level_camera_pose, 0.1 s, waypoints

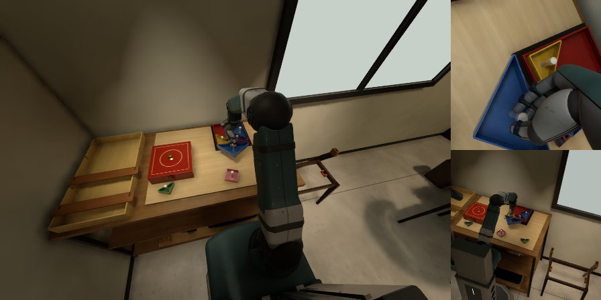R 46 614 580, 31 83 -46, -43 55 71, 10, tips 15 35 124, 24 60 126, 6 60 126. Base. Camera 731, 0 75 66, 100 0 0
R511654395531583454457555571010t500500500i500500500m500500500 B500500500

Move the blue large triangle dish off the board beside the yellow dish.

R513659395537583459449556565000t500503499i500498500m500499500
